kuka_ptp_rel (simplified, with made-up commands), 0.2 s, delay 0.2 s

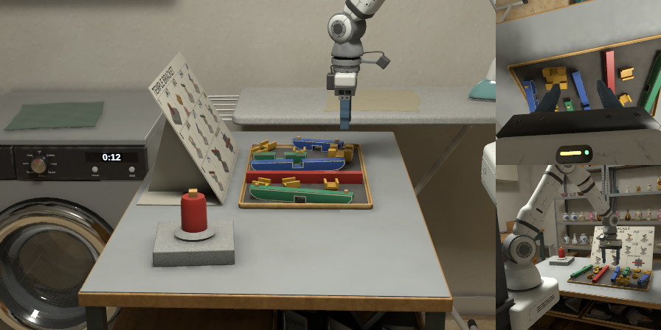R joints 34 28 114 0 38 -29, 457 -268 131, 0 0 -100, 10 100 0, 66. Torso joints 557. Base. Camera 534 1645 648, 8 -95 -31, -100 -8 -2

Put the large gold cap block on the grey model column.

PTP_REL {A1 1.73, A2 3.29, A3 -2.45, A4 0.10, A5 -0.97, A6 -1.58}
